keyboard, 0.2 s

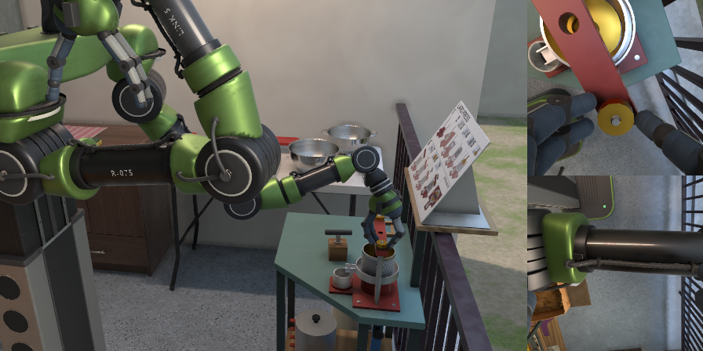R -249 192 750, 0 100 0, 98 0 -20, 126, tips 0 -75 146, 12 74 147, -12 74 147. L 320 739 1232, 0 100 0, 76 0 -65, 32, tips 0 25 145, 12 -24 147, -12 -24 147. Base. Camera 1762, 0 40 92, 100 1 0

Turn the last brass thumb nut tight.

R> d1 w1 L> d1 f1 x1
